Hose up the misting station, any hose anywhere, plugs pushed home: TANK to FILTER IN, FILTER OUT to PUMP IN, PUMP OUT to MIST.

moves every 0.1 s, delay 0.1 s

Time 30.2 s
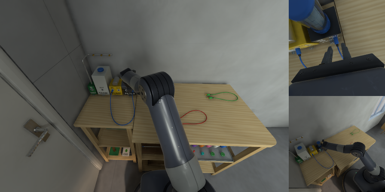C544 R473643414501590544600500498030e509558320

R500485482499500500500
R501492490
hold
hold
hold
hold
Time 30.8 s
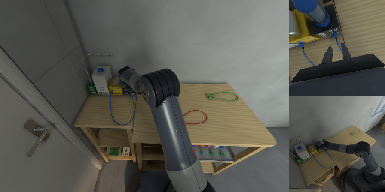C544 R473637409501590543600499498030e510552314

B500498500
B500492500
B500482500
B500470500
B499459500
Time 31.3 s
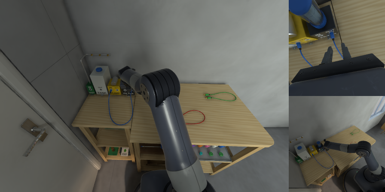C544 R474637409502590543600499498030e509552314

B499451500
B499445499
B499440499
B499436500
B499433500
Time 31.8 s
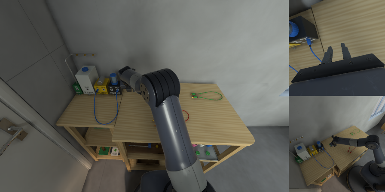C544 R474637409501590543600499498030e507552315

B499434500
B499436500
B500440500
B500446500
B499453500
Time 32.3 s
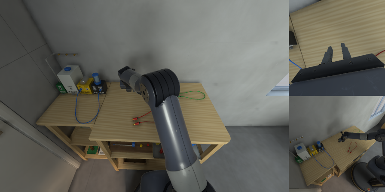C544 R473637409501590543600500498030e507552315

B499462500
B500473499
B500483500
hold
hold
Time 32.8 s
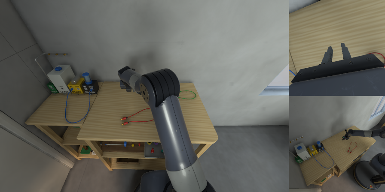C544 R473638409501590543600500498030e509552315

hold
hold
hold
R510500501500495500504
R520502503500488500500
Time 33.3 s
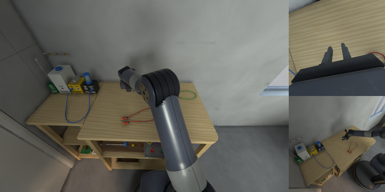C544 R474638409501590543600499499030e510552315

R530504505500482501500
R537505505500478501500
R544506507501474501500
R548507507501470500500
R550508507500469500500
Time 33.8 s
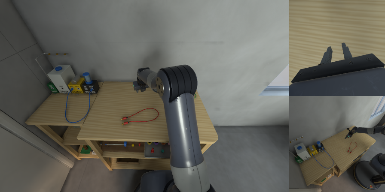C544 R492641412484590540593500537034e521549316

R550508507500469500500
R550508507501469501500
R550507506501469501500
R550507506501469500500
R550508506500470500500
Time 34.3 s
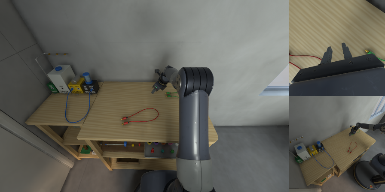C544 R519646417464590525558500582034e538555324

R546507505500472500500
R540506504501475500500
R535505503501479500500
R531505503500482500500
R525504502500485500500
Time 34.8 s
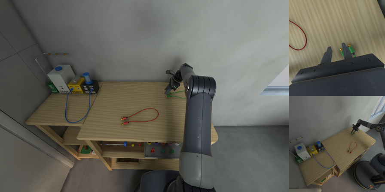C544 R542649420456590506514500599034e552570335

R520503501500489500500
R513501501500493500500
R509501500500495500500
hold
hold
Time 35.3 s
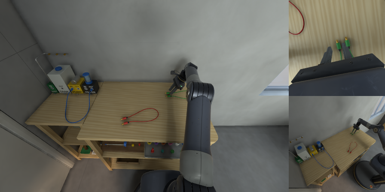C544 R550651421456590498498501600034e558581340

hold
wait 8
R499499500
hold
hold
hold
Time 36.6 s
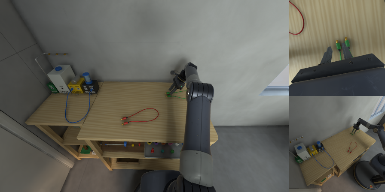C544 R550651421456590499498501600034e558582340

R499510499501499500500
R498521500501498499500
R498523500
R499519500500499500500
R500515500
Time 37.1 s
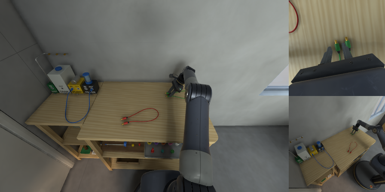C544 R549659421457590498496500600034e557584341

R501512500
R501506499
hold
R500500499
R500500499500500500466
hold
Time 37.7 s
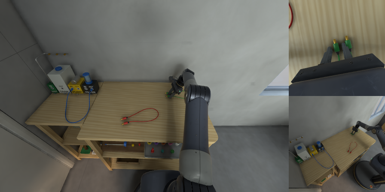C544 R549663421456590498495500600034e558587343

hold
hold
hold
hold
R500498499
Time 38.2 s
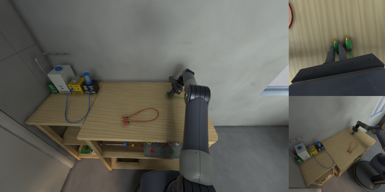C544 R549663421456590498495500600014e558587343

R500489499
R500478499
R500470499
R500468499
R499471498
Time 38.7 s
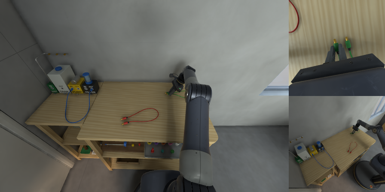C544 R549655421456590498495500600014e558584341

R500475498
R500485499
R500495499
hold
hold
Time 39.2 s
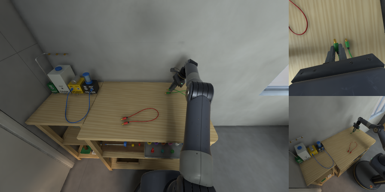C544 R549646421456590498495500600014e557581340

hold
B500505500
B500512500
B499521500
B499529500
